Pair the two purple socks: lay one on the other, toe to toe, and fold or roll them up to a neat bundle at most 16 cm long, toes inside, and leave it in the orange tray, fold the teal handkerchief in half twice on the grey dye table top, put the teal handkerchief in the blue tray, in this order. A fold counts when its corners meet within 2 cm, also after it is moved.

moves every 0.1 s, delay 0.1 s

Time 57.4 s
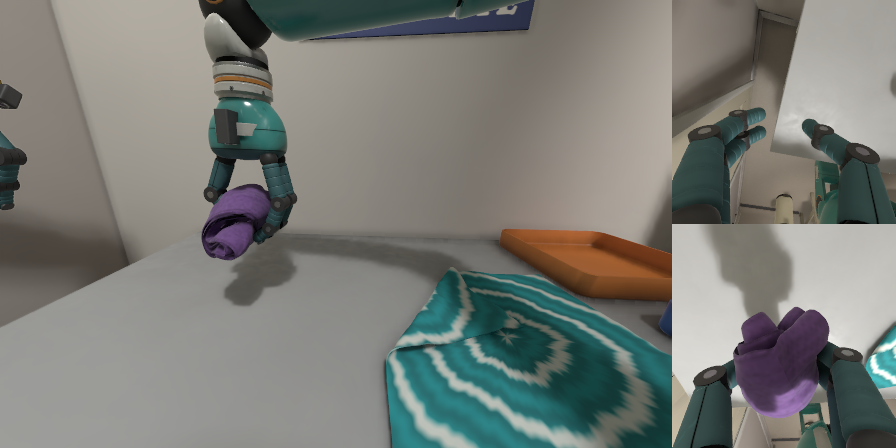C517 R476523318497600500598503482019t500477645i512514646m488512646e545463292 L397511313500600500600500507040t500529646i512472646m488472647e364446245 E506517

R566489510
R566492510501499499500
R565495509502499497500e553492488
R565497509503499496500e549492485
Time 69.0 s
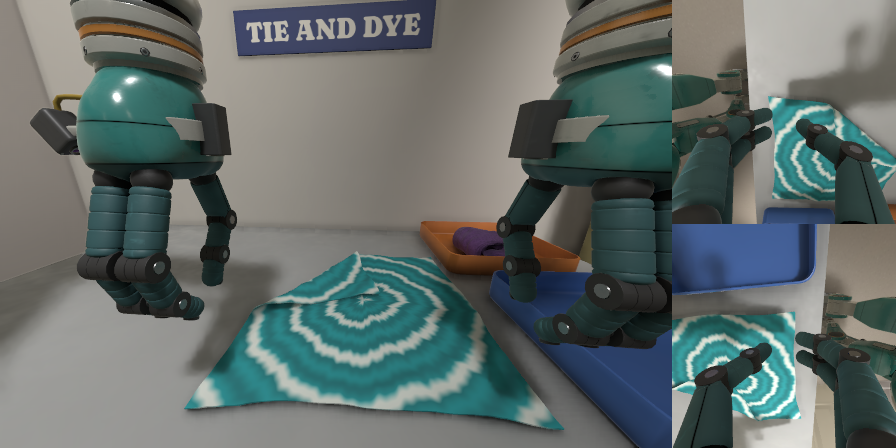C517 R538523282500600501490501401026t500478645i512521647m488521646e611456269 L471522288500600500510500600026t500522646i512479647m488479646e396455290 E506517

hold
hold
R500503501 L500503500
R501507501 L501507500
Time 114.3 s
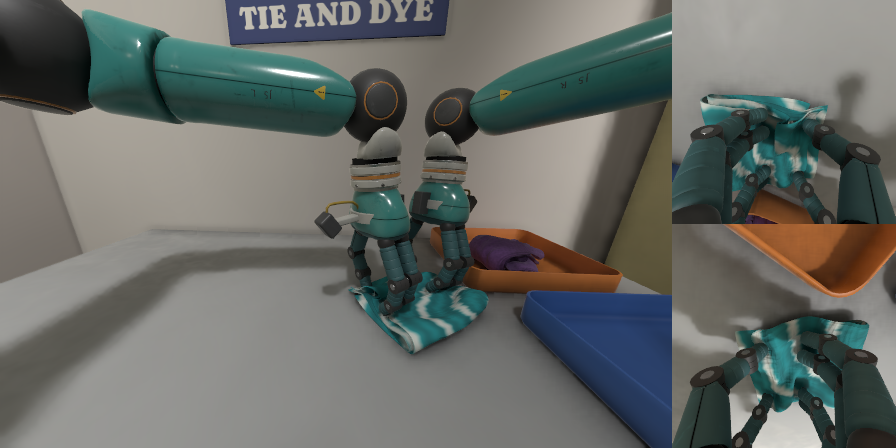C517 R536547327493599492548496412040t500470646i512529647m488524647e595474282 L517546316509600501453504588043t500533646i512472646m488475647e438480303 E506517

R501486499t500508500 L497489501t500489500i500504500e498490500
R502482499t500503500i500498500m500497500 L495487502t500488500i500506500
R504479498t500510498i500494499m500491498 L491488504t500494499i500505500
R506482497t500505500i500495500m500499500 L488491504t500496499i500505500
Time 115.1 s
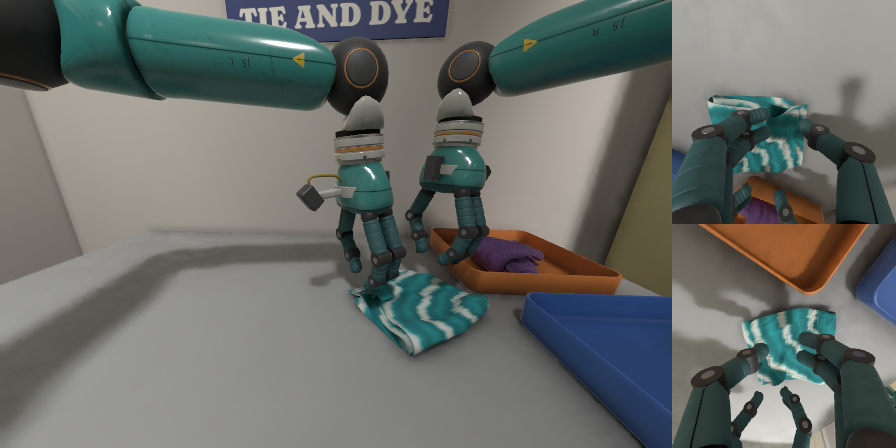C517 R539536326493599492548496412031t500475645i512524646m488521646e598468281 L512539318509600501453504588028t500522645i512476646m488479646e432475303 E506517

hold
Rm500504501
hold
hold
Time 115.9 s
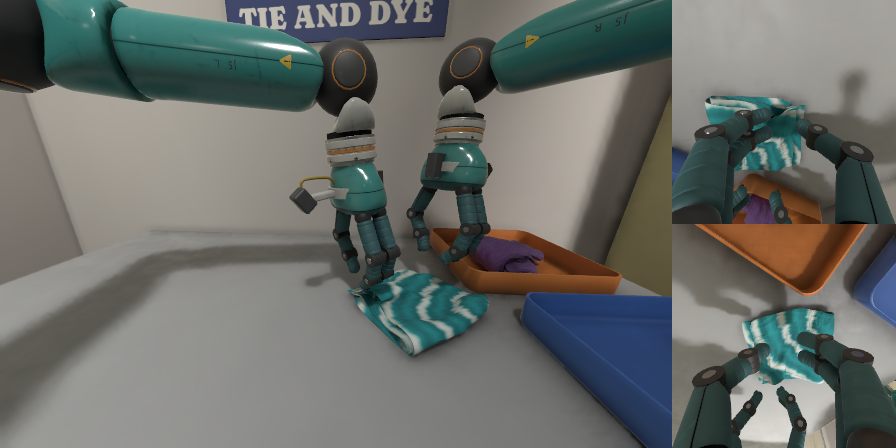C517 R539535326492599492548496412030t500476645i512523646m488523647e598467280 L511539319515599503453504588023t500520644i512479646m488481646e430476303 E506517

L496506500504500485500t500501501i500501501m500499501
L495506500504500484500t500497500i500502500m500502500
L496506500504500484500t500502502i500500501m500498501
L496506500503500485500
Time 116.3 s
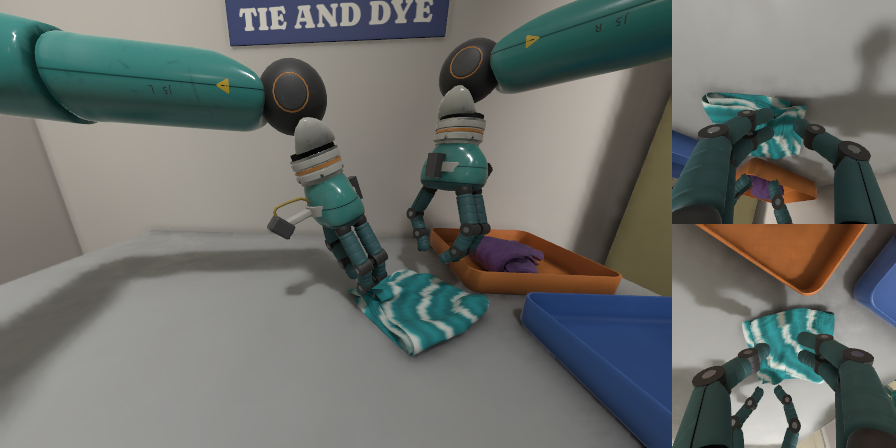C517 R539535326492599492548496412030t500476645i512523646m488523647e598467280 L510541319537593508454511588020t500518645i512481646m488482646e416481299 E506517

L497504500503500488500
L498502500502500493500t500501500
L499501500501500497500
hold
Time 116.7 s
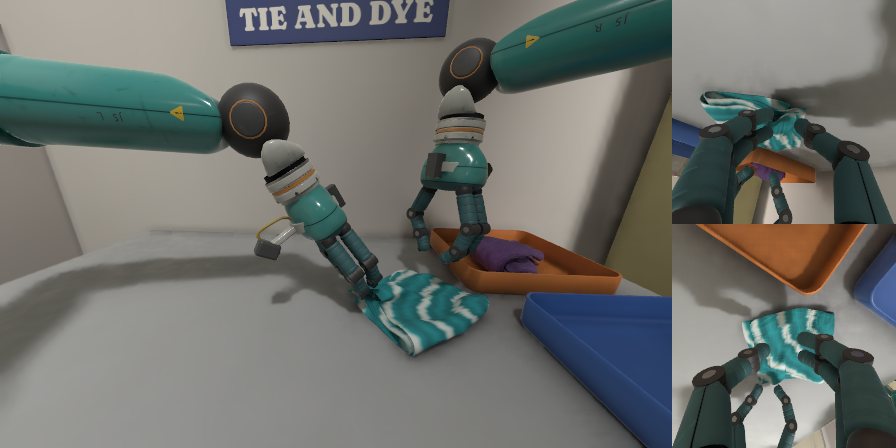C517 R539535326493599492548496412030t500476645i512523646m488523647e598467280 L509542319550586511456514589023t500520646i512481647m488481647e407486295 E506517

hold
hold
L500500500499502503500t500508500i500492500m500492500
L501499500499505506500t500509500i500491500m500491500
L502498499499509511500
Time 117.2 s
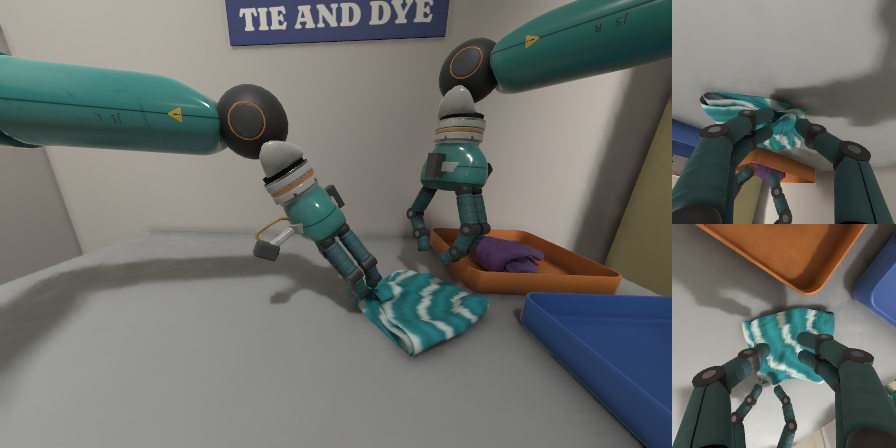C517 R539535326493599492548496412030t500476645i512523646m488523647e598467280 L509543319549586511457514589026t500522646i512479647m488479647e407486295 E506517

L502498498499512516500
L502497498498514519500
L502497498498515521500
L502498498498515521500
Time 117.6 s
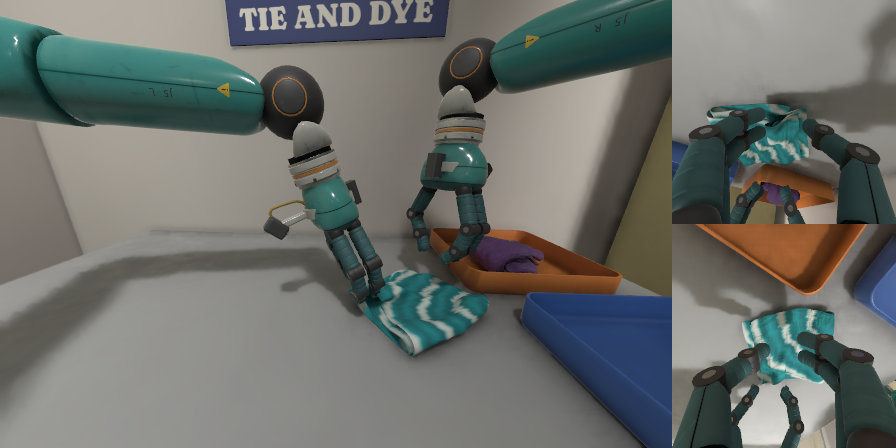C517 R539535326493599492548496412030t500476645i512523646m488523647e598467280 L509542318531595502470507595040t500529646i512472647m488472647e418481300 E506517

L502499498499514519500
L501502498499512516500
L501506498499509512500
L501510499500505507500
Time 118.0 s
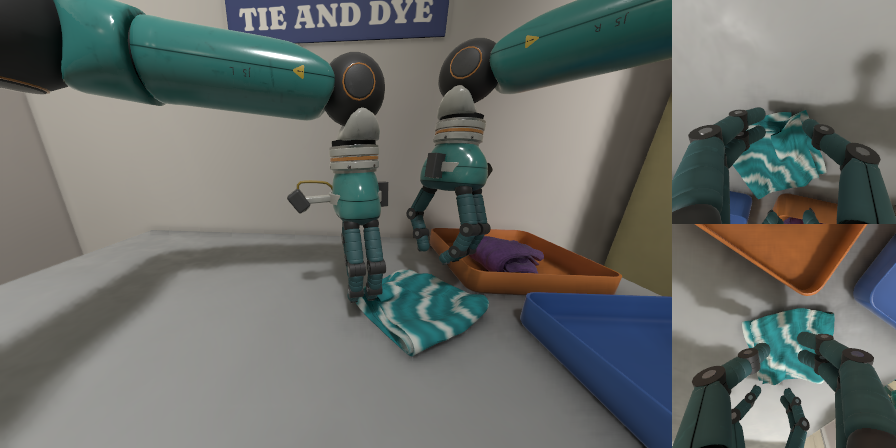C517 R539535326493599492548496412030t500476645i512523646m488523647e598467280 L509542317502600497489503599041t500529646i512472647m488472647e434476303 E506517

L500513500500502503500
L499512500
L500509500
hold
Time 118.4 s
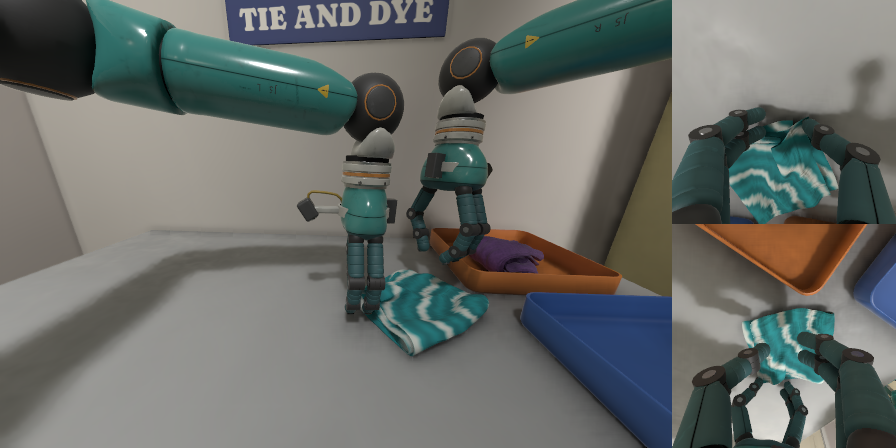C517 R539535326493599492548496412030t500476645i512523646m488523647e598467280 L509547317495600497494503600041t500529646i512472647m488472647e439477303 E506517

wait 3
L500501500
hold
hold
L500502500
hold
Lt500501500
hold
hold
L500501500500501500500t500498499i500503499m500502499
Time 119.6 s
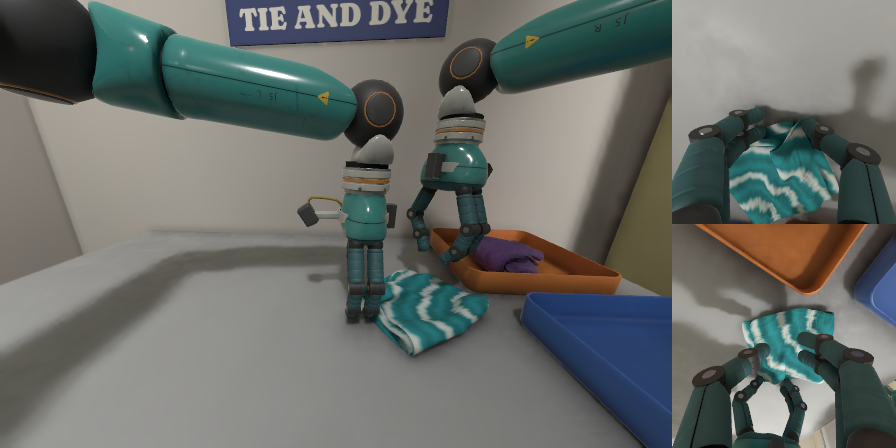C517 R539535326493599492548496412030t500476645i512523646m488523647e598468280 L509548317496600497493503600040t500529645i512472647m488472647e439478303 E506517

L499501501499503500500t500492498i500507498m500506498
L499501502499505500500t500486496i500511497m500510497
L499501502499506500500t500485496i500511497m500512497
L499501502500506500500t500488497i500510498m500510498
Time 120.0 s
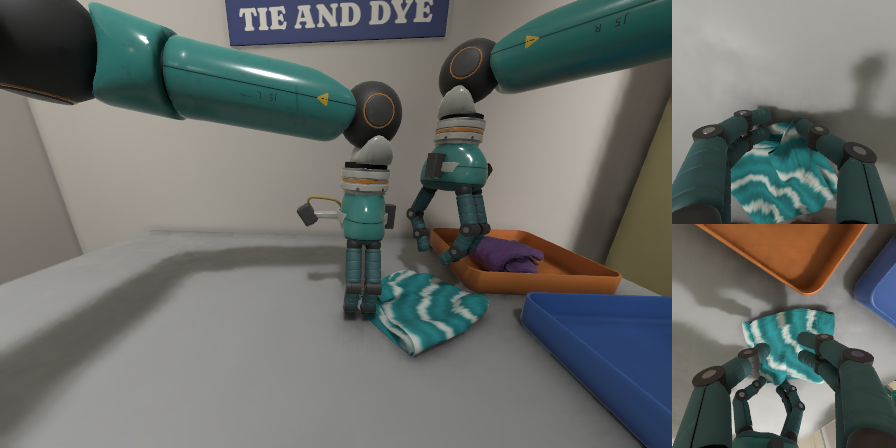C517 R539535326493599491548496412030t500476645i512523646m488523647e598467280 L509548318495600497499503600023t500519643i512480645m488479644e439478303 E506517

L499500502500505499500t500492498i500508499m500508499
L499500502500504499500t500497500i500504500m500504500
Lt500501502i500501501m500501501
Lt500504503i500499502m500499502
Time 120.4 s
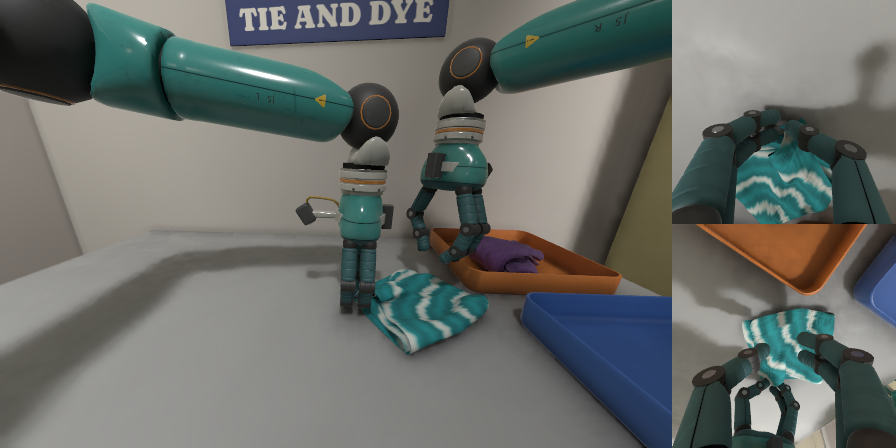C517 R539535326493599492548496412030t500476645i512523646m488523647e598467280 L508548318496600497506503600005t500510641i512488643m488487643e438478303 E506517

Lt500504503i500498502m500498502
Lt500503502
Lm500499501
L500500500t500502501i500499501m500499501
L500499500t500503502i500498501m500498501
L500497500t500507502i500494501m500494501
L500495500t500508501i500494500
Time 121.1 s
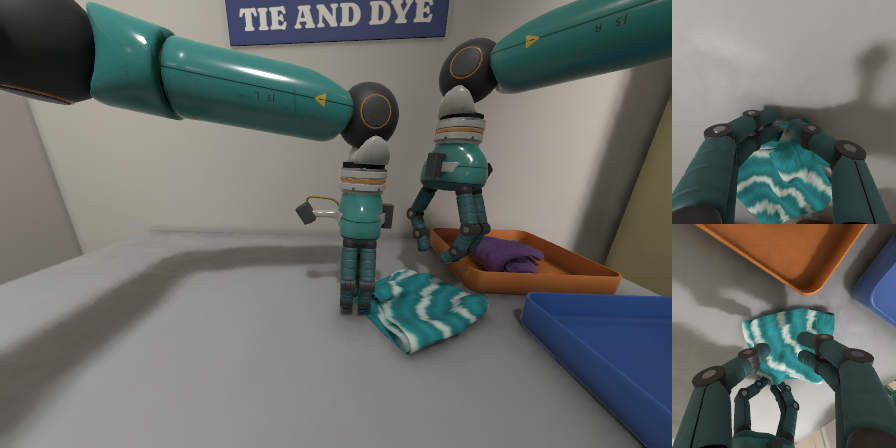C517 R539535326493599492548496412030t500476645i512523646m488523647e598467280 L508548318496600497506503600012t500515644i512485646m488485646e438478303 E506517

L500491500500499500500i500495500
L501487499500497500500m500498500
L503487499500493499500
L506491500501486498500
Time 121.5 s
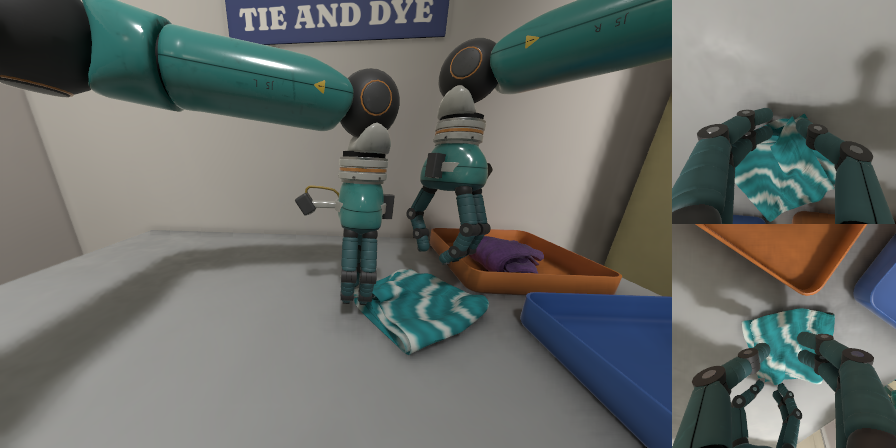C517 R539535326493599492548496412030t500476645i512523646m488523647e598467280 L508544318496600497504503600025t500522645i512480646m488480647e438476303 E506517

L508493500502481497500
L509495499502479496500
L508496499502478496500
L508497499502479496500
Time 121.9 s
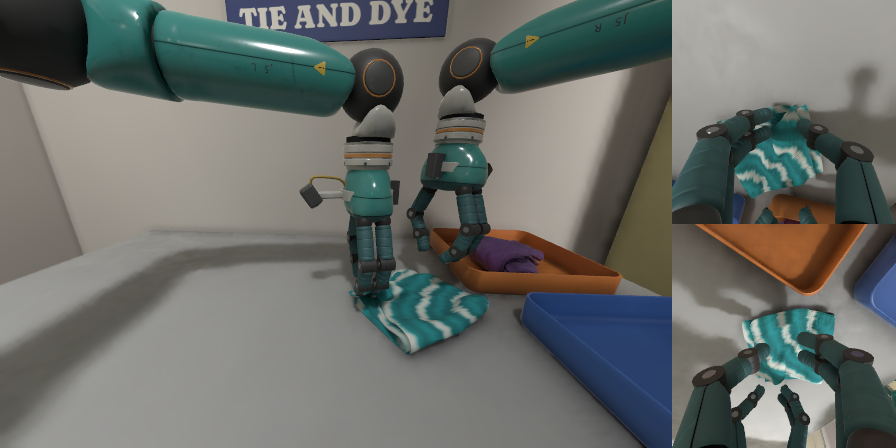C517 R539535326493599492548496412030t500476645i512523646m488523647e598467280 L512541318501600499478502598026t500522645i512479646m488479647e437475303 E506517

L507497499501483497500
L505498499500488498500
L503498500500493498500
L501499500501497499500
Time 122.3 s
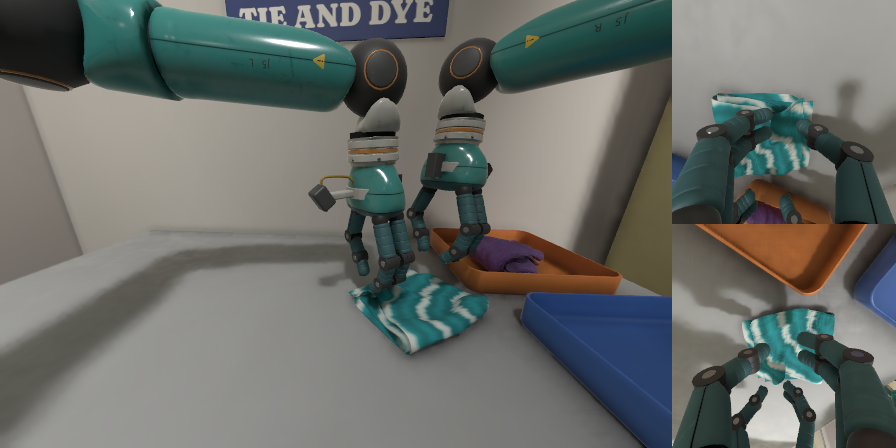C517 R539535326493599492548496412030t500476645i512523646m488523647e598467280 L515540317506600501454502589026t500522645i512479646m488479647e437475303 E506517

hold
hold
hold
R503500501 L502502500t500502500i500498500m500498500
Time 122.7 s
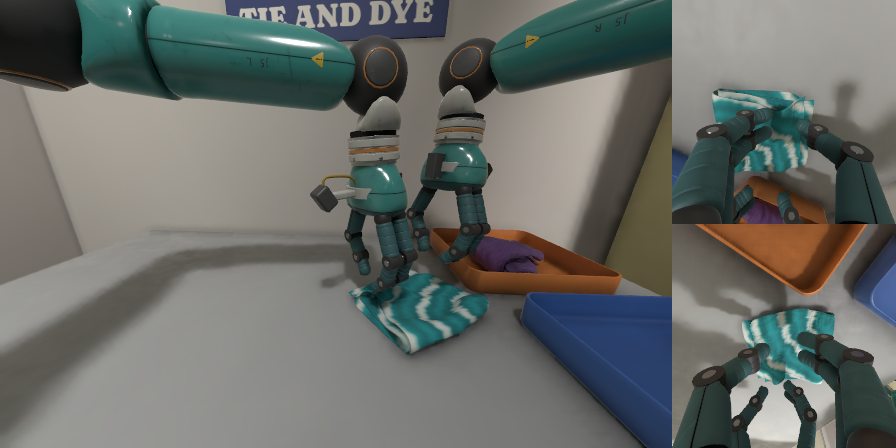C517 R539535326493599492548496412030t500476645i512523646m488523647e598467280 L515539317507600502452502587026t500522645i512479646m488479647e437475303 E506517

R506499502501500500500 L504504500499500501500
R509498502 L506508499
R509498503501500501500 L506510498499500501500
R506499502 L504512499
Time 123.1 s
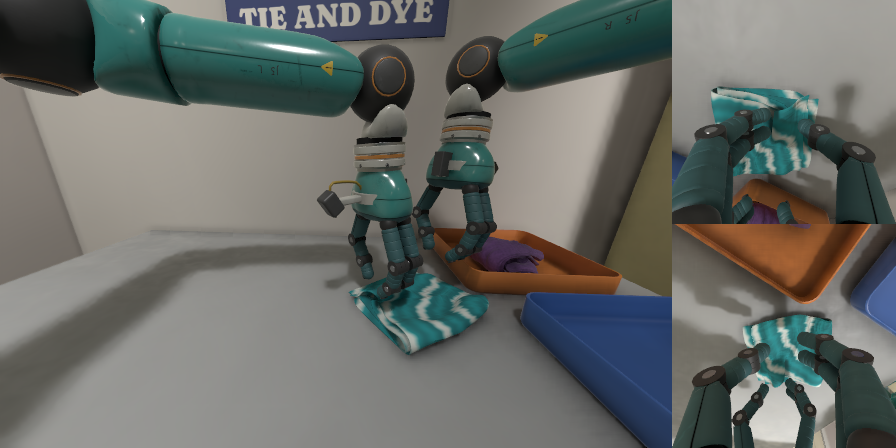C517 R542534326492599493548497412030t500476645i512523646m488523647e600467280 L517542317506600501452502587030t500524645i512477647m488478647e439476303 E506517

R503499501501500500500 L502512500
L501510500
L500506500
L500503500
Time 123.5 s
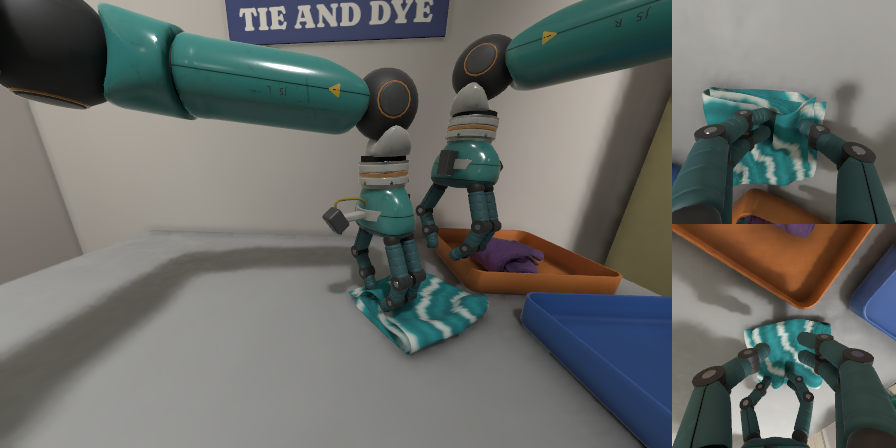C517 R543534327492599494548498412030t500476645i512523646m488523647e601467279 L518546317505600500451502587030t500524645i512477647m488477647e441479303 E506517

hold
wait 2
Lt500495500i500505500m500505500
hold
Li500505500m500505500
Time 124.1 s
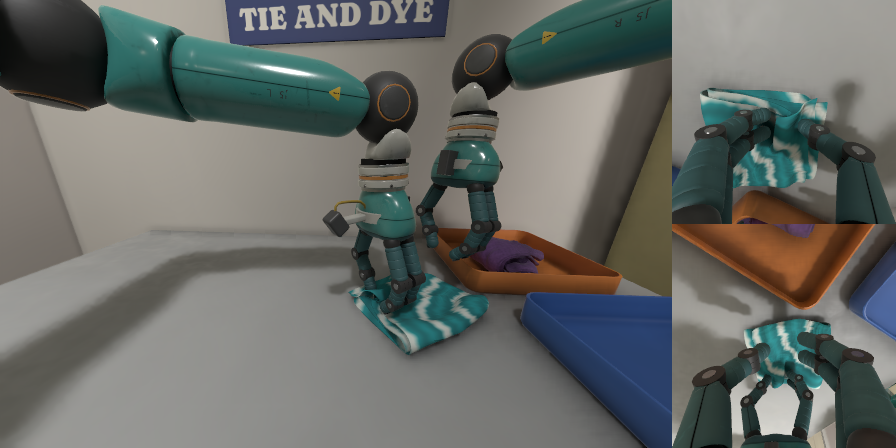C517 R543534327492599494548498412030t500476645i512523646m488523647e601467279 L518547317505600501451502587028t500523645i512478647m488478647e441480303 E506517

Lt500495500i500505500m500505500
Li500505500m500505500
Lt500495500i500505500m500505500
Lt500495500i500505500m500505500
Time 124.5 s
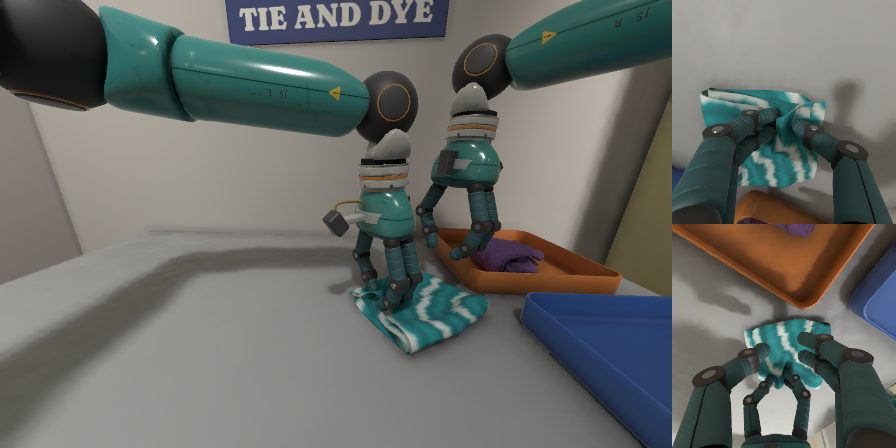C517 R543534327492599494548498412030t500476645i512523646m488523647e601467279 L518547317505600501451502587016t500517645i512484647m488485647e441480303 E506517

Lt500495500i500505500m500505500
Lt500495500i500505500m500505500
Lt500495500i500505500m500505500
Lt500495500i500505500m500506500
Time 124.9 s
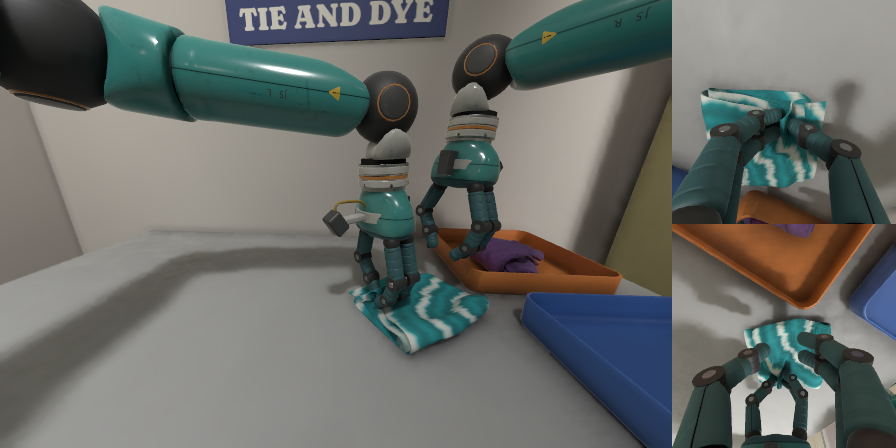C517 R543534327492599494548498412030t500476645i512523646m488523647e601467279 L518547317505600501451502587005t500512646i512490647m488490647e441479303 E506517

Lt500494499i500506499m500506499
Lt500498499i500507499m500508499
Li500508499m500506499
Li500508499m500503499
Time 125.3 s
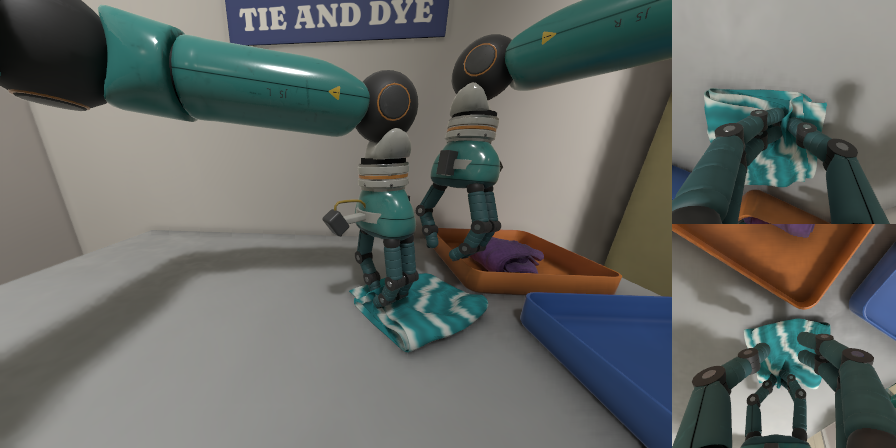C517 R543534327492599494548498412030t500476645i512523646m488523647e601467279 L518546317505600501451502587003t500512647i512492648m488492648e441479303 E506517

Lt500490497i500505497m500506497
Lt500485494i500508495m500510495
Lt500481492i500511494m500513494
hold
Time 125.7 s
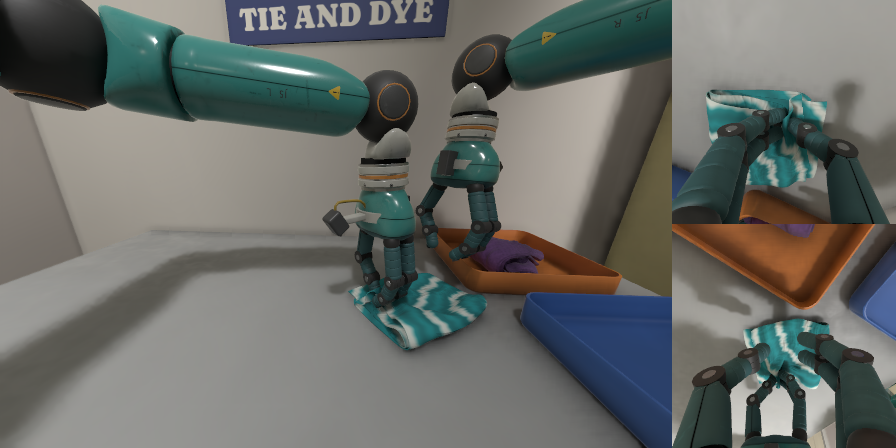C517 R543534327492599494548498412030t500476645i512523646m488523647e601467279 L518546317505600501451502587002t500512647i512493648m488493648e441479303 E506517

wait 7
L499499500
L499496501
L498493502
L498491502
L498492502
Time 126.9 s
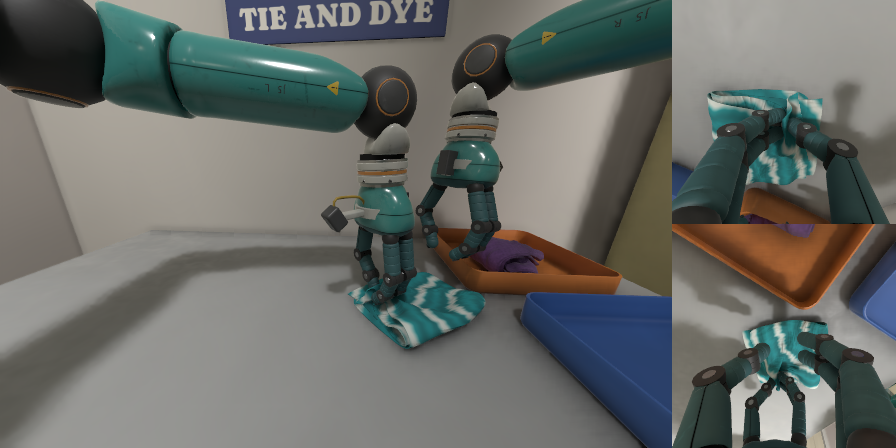C517 R543534327492599494548498412030t500476645i512523646m488523647e601467279 L517545317505600501451502587001t500511647i512493648m488493648e440479303 E506517

L499494501
hold
hold
hold
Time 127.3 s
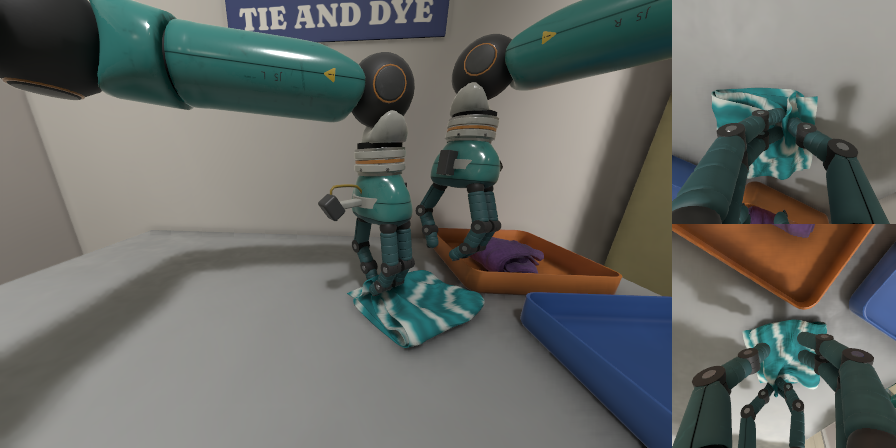C517 R543534327492599494548498412030t500476645i512523646m488523647e601467279 L517542318505600501451502587001t500511647i512493648m488493648e440477303 E506517

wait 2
L499500501500497500500
L498500502500494500500
L496499503500489500500
L495498504500485500500
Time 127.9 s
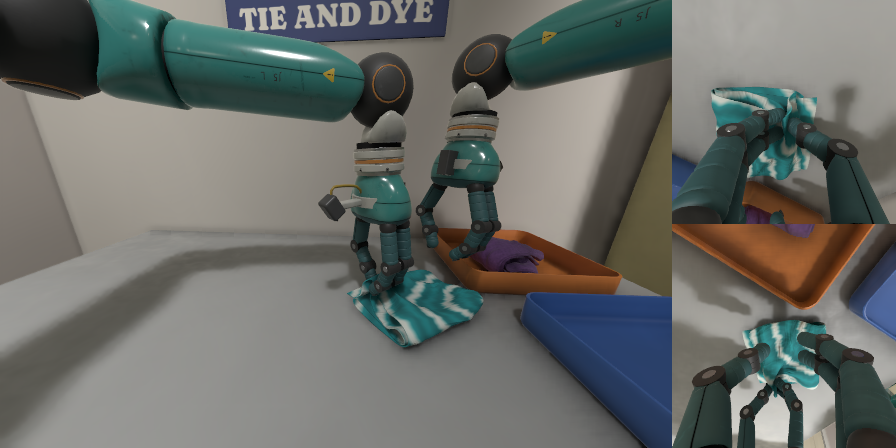C517 R543534327492599494548498412030t500476645i512523646m488523647e601467279 L516542318505600501448502585001t500511647i512493648m488493648e439477303 E506517

L494498505499484500500
L494499504499485500500
L496499503499488500500
L497499502500492500500
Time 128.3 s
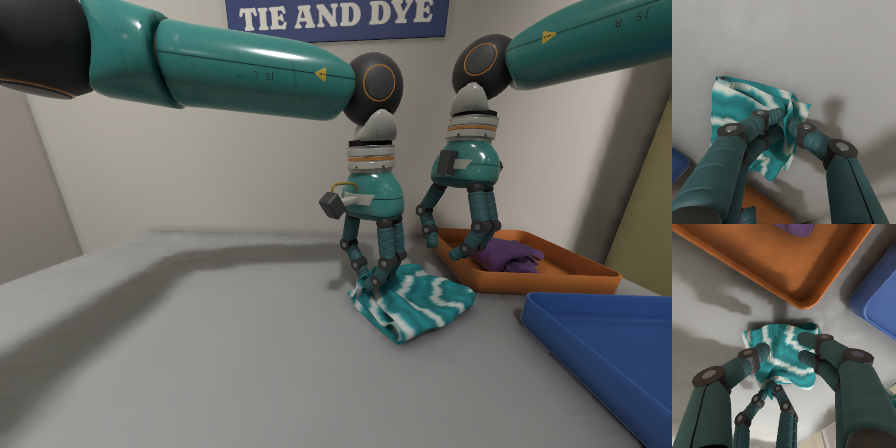C517 R543534327492599494548498412030t500476645i512523646m488523647e601467279 L514542320505600501430503571001t500511647i512493648m488493648e437477303 E506517

L498500501500496500500
hold
L500500500
hold
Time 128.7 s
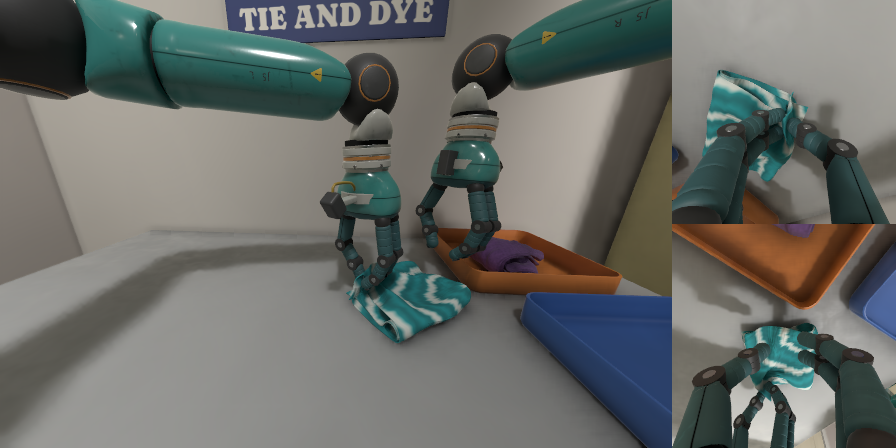C517 R543534327492599494548498412030t500476645i512523646m488523647e601467279 L513542321505600501425503566001t500511647i512493648m488493648e437477303 E506517

R500500501
R499500503 L500500502500501500500
R497500505 L498500505500503500500
R495500509 L496501509501506500500
R493500513 L495502512501508500500
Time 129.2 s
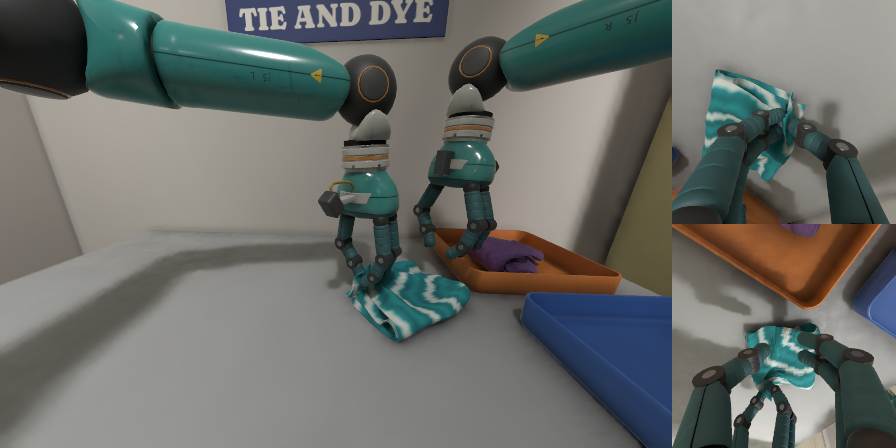C517 R542534329492599494548498412030t500476645i512523646m488523647e600467279 L513541322505600501427503568001t500511647i512493648m488493648e437477303 E506517

R491500516500499500500 L495502514500509500500
R491500517 L494502515500510500500
R491500516 L494502515501510500500
R491500516 L494502515501510500500
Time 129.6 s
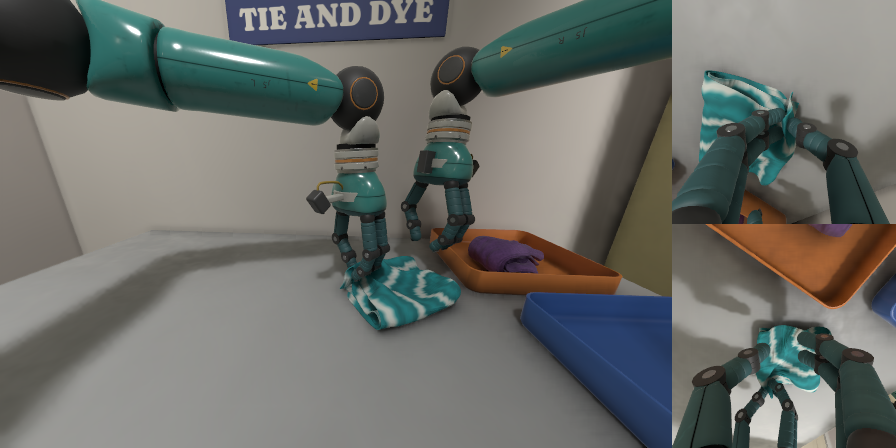C517 R538534335492599493549498413030t500476645i512523646m488523647e593468283 L510542328505600501438503578001t500511647i512493648m488493648e436477303 E506517

R491499516 L495502514501509500500
R492499515 L495502513501509500500
R494500511 L496501510501507500500
R496501507 L498500506500504500500
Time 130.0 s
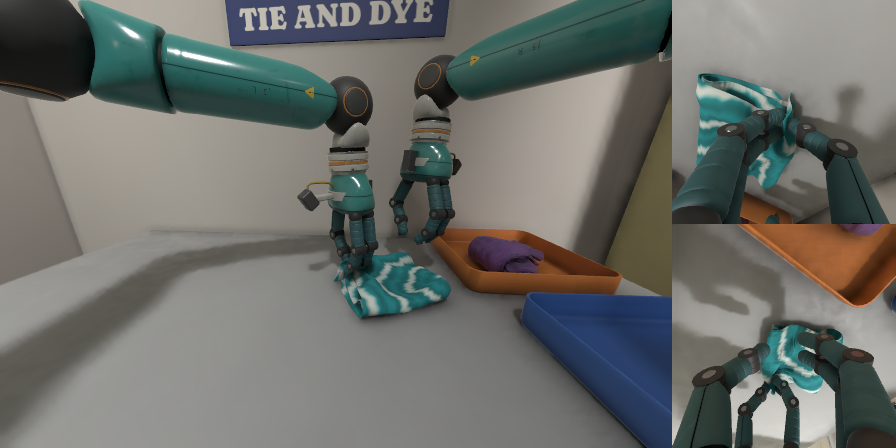C517 R535534342492599493549498413030t500476645i512523646m488523647e585469286 L508543334506600501449502586001t500511647i512493648m488493648e436477303 E506517

L499500503
hold
R500500500
hold
Rt500495500i500505500m500504500
R498502499499502501500t500492500i500508500m500508500
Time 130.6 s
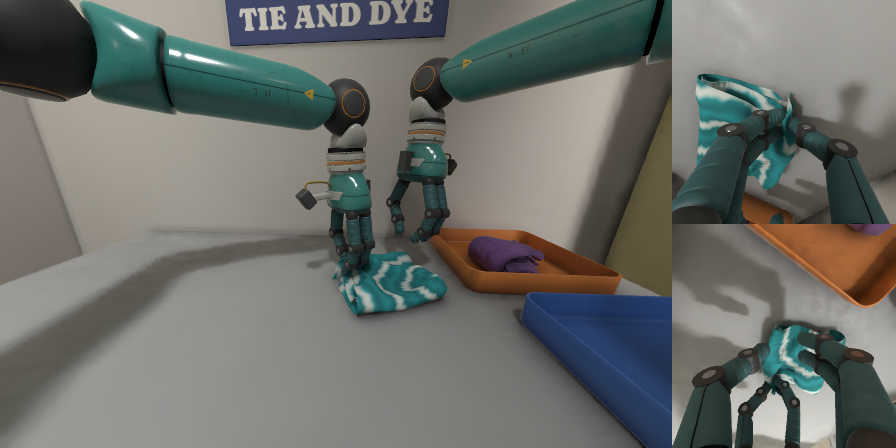C517 R534534343492599493549498413030t500476645i512523646m488523647e583469287 L508543336506600501451502587001t500511647i512493648m488493648e436478303 E506517

R496504499498505501500
R493509499496509502500
R492512498495511502500i500502500
R493515498496511502500
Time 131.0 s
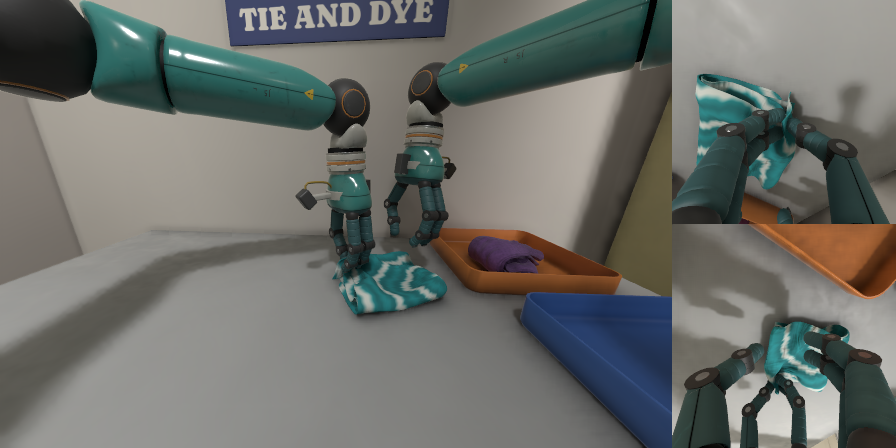C517 R532537343489599490540495409045t500468645i512530646m488531647e581472288 L507543335506600501451502587001t500511647i512493648m488493648e436478303 E506517

R493516499497508501500
R495517499498505501500
R497516499
R499513499500501500500
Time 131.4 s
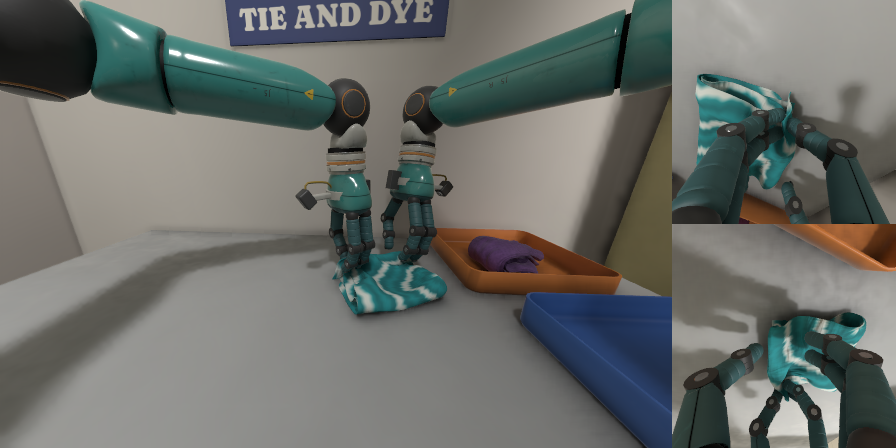C517 R529543342486598487531492405046t500468645i512531646m488531647e579475288 L508543335506600501451502587001t500511647i512493648m488493648e436478303 E506517

R499509500
hold
R500501500
Rt500504500i500496500m500495499
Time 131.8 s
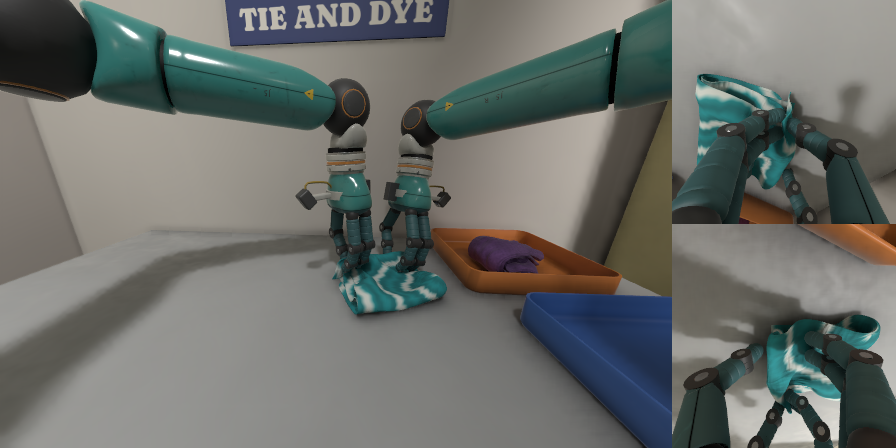C517 R529547342486598487530492405046t500468645i512531646m488531647e578477288 L508543335506600501451502587001t500511647i512493648m488493648e436477303 E506517

Ri500495500
Rt500504500i500495500m500495500
Rt500504500i500495500m500496500
Rt500504500i500495500m500496500
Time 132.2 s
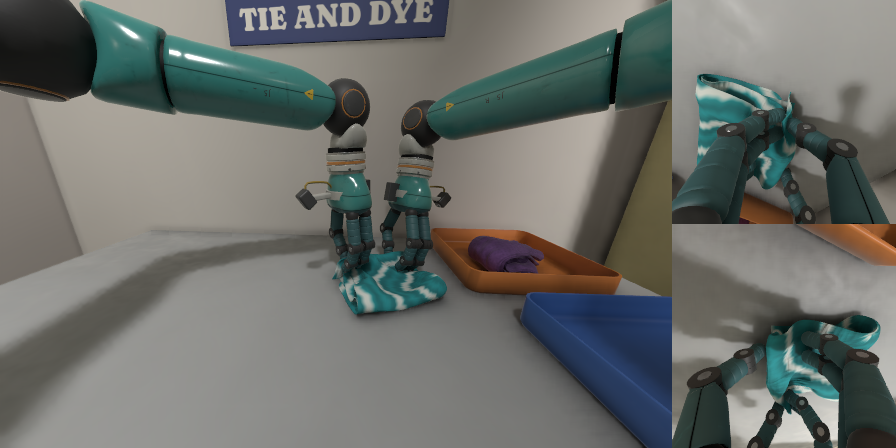C517 R529547342486598487530492405038t500472645i512526646m488527646e578477288 L508543335506600501451502587001t500511647i512493648m488493648e436478303 E506517

Rt500504500i500495500m500495500
Rt500504500i500495500m500496500
Rt500504500i500495500m500496500
Rt500504500i500495500m500496500
